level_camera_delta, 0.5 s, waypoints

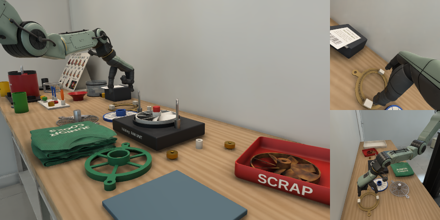R -208 176 1137, -1 100 -1, 76 1 64, 66, tips 19 -3 148, 20 110 152, 8 53 89, -13 48 79. Base. Camera 269, 0 24 97, 100 2 0

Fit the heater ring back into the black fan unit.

R501534498501500499501t500499500i499505498m500500500r500501499 B500500500
